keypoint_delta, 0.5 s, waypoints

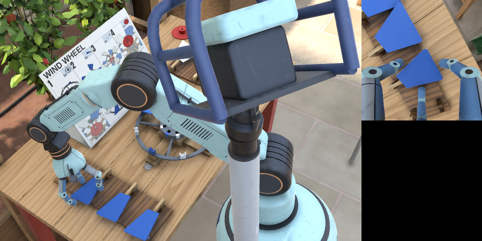R -311 1103 697, 28 94 -21, -96 29 4, 82, tips 0 -49 147, 42 25 146, -43 24 147. Base. Camera 1157, -2 75 66, 100 2 0

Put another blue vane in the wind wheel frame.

R501507499504499500496501500t500500500i500500500m499501500 B500500500
